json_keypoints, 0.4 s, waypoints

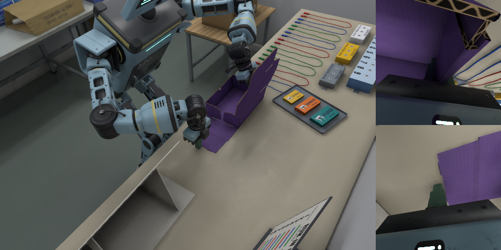R 563 -251 19, -1 2 -100, 2 100 2, 0. L 594 153 25, 46 0 -89, 1 100 1, 14. Base. Camera 1027 -837 913, -46 53 -72, 80 60 -7
{"right": {"points": [564.1, -253.9, 138.7, 562.5, -261.0, 18.5, 562.8, -241.0, 19.0]}, "left": {"points": [538.1, 152.6, 131.6, 594.0, 169.8, 25.4, 593.7, 135.8, 25.2]}, "base": [0.0, 0.0, 0.000]}

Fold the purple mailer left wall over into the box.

{"right": {"points": [564.6, -253.8, 133.5, 563.4, -261.2, 13.3, 563.7, -240.9, 13.8]}, "left": {"points": [538.0, 153.9, 126.3, 595.1, 175.6, 20.8, 594.8, 131.8, 20.7]}, "base": [0.0, 0.4, 0.000]}
